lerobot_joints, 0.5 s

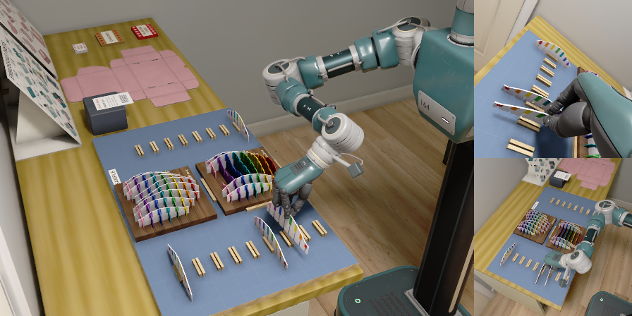R joints 69 23 -83 117 27 -97 87, 502 48 99, 13 0 -99, 99 -3 13, 0, tips 15 38 125, 17 50 125, 6 44 70, -10 41 62, -21 39 56. Torso joints 658. Camera 956 888 947, -29 -75 -59, -93 37 -1
{"j1.pos": 68.8, "j2.pos": 23.4, "j3.pos": -82.9, "j4.pos": 117.2, "j5.pos": 27.2, "j6.pos": -97.1, "j7.pos": 87.2, "grip.pos": 0, "thumb_x.pos": 14.7, "thumb_y.pos": 37.9, "thumb_z.pos": 124.6, "index_x.pos": 16.9, "index_y.pos": 49.6, "index_z.pos": 125.0, "middle_x.pos": 6.1, "middle_y.pos": 44.0, "middle_z.pos": 70.4, "ring_x.pos": -9.6, "ring_y.pos": 40.5, "ring_z.pos": 62.1, "little_x.pos": -20.6, "little_y.pos": 39.4, "little_z.pos": 56.2, "t1.pos": 658.3}

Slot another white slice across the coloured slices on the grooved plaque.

{"j1.pos": 73.2, "j2.pos": 42.4, "j3.pos": -77.0, "j4.pos": 125.1, "j5.pos": 42.1, "j6.pos": -76.1, "j7.pos": 62.5, "grip.pos": 0, "thumb_x.pos": 15.9, "thumb_y.pos": 48.8, "thumb_z.pos": 121.6, "index_x.pos": 17.8, "index_y.pos": 42.1, "index_z.pos": 122.2, "middle_x.pos": 6.1, "middle_y.pos": 44.0, "middle_z.pos": 66.3, "ring_x.pos": -9.5, "ring_y.pos": 40.6, "ring_z.pos": 58.1, "little_x.pos": -20.7, "little_y.pos": 39.7, "little_z.pos": 53.4, "t1.pos": 658.0}
